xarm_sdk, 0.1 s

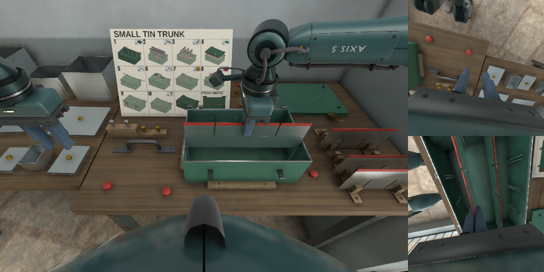R 429 -108 951, 0 0 -100, 100 0 0, 2. L 354 307 990, 0 0 -100, 0 100 0, 30. Base. Head 0 48. Camera 108 0 1286, 67 0 -74, 0 -100 0
right.set_servo_cartesian([429.0, -108.1, 951.4, 179.9, 0.1, 89.8])
right.set_gripper_position(13)
left.set_servo_cartesian([354.2, 307.5, 989.8, 180.0, 0.1, -179.9])
left.set_gripper_position(232)
base.move(0.0, 0.0, 0.0)
head.move(0.0, 48.1)

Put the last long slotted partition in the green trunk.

right.set_servo_cartesian([429.0, -108.1, 944.4, 179.9, 0.0, 89.7])
right.set_gripper_position(0)
left.set_servo_cartesian([353.9, 307.3, 989.8, 180.0, 0.0, -179.9])
base.move(-0.1, -0.1, 0.0)
head.move(0.1, 48.0)
